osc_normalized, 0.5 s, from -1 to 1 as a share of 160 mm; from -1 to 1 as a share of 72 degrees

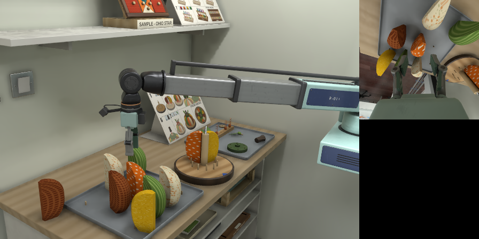R 645 662 200, 0 -1 -100, 44 -90 1, 54. Base. Camera -81 1462 661, 53 -79 -32, -82 -56 2

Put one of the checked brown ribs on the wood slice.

[0.043, 0.358, -0.164, 0.003, 0.002, -0.240, -0.12, 0.000, 0.000, 0.000]
